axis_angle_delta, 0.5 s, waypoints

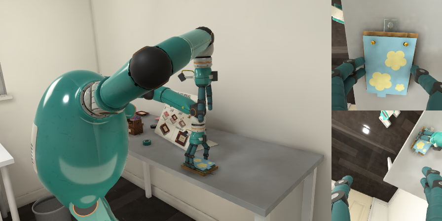R 310 -384 325, 0 0 -100, 68 73 1, 126, tips 0 -75 146, 12 74 147, -12 74 147. L 419 -172 32, -3 0 -100, 96 26 -3, 83, tips 0 52 145, 12 -48 147, -12 -47 147. Base. Camera -166 -1067 539, 43 87 -24, 89 -45 -6

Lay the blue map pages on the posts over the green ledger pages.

right position: 0.0 0.0 0.0; rotation: -0.26 0.01 0.97 0.3; index: 0.0 0.0 0.0; middle: 0.0 0.0 0.0
left position: 0.0 0.0 0.0; rotation: -0.96 -0.01 0.26 0.7; gripper: 8.9; thumb: 0.0 0.3 0.0; index: 0.0 -0.4 0.0; middle: 0.0 -0.4 0.0
base: 0.0 0.0 0.0
